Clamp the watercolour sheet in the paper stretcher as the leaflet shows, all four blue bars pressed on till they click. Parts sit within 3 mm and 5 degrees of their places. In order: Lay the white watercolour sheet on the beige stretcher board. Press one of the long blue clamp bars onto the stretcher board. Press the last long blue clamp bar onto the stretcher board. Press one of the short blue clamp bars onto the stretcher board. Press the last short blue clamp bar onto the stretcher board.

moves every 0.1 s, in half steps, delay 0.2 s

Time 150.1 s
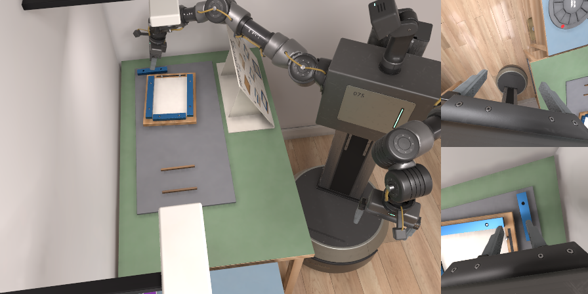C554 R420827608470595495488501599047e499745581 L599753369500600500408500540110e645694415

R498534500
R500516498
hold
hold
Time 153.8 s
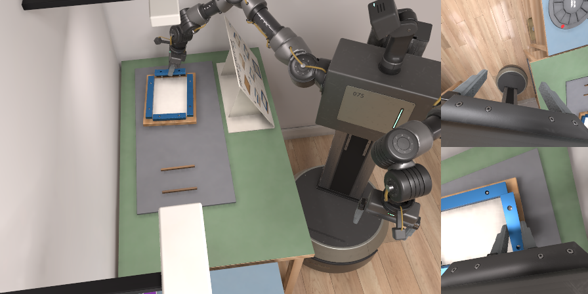C554 R442831597469595498495500600025e517730594 L599753369500600500408500540110e645694416

hold
R500500500
R500504500500502502500
R498508500
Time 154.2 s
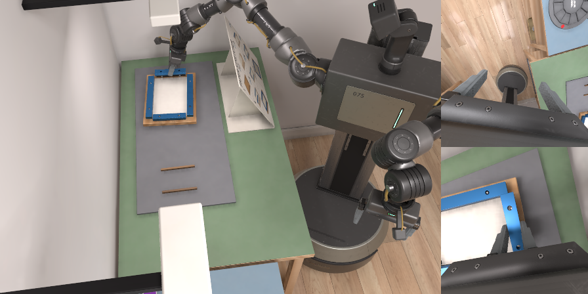C554 R442831597469595498495500600025e517731594 L599753369500600500408500540110e645694416

R498510500
R498510500502500500500
R500512502
R502512502
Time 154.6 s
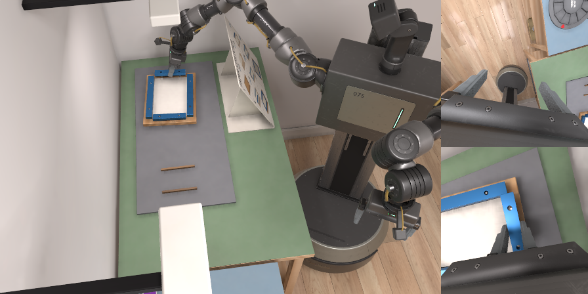C554 R441832597468595498496500600025e517732594 L599753369500600500408500540110e645694416

R502510500
R500512500
R500512500
R500512500
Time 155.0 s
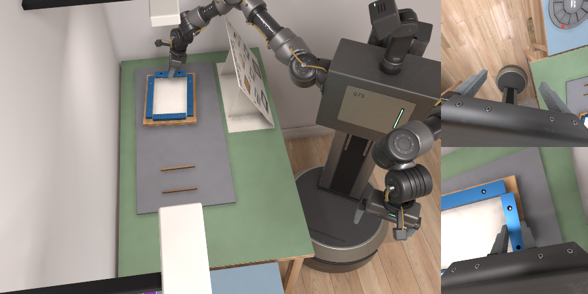C554 R441835597468595499496499600025e516733594 L599753369500600500408500540110e645694416

R500510500
R500510500
R500512500
R500516500
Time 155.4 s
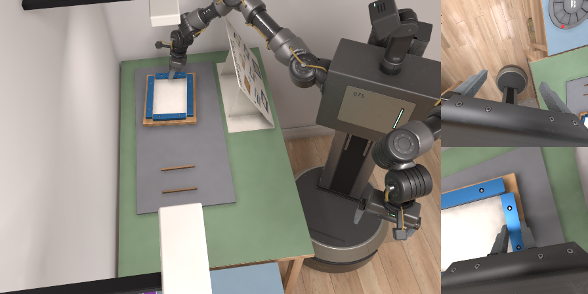C554 R441836597468595499496500600025e516735594 L599753368500600500408500540110e645694416

R500518500
R500522500
R498524500
R498504502500500500500
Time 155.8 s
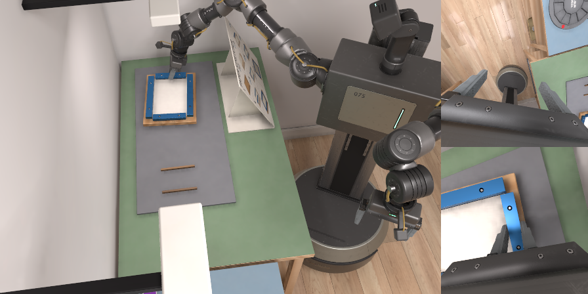C554 R441836597467594499496500600025e516735594 L600753368500600500408500540110e645694415

R498504500500500498500
hold
hold
hold
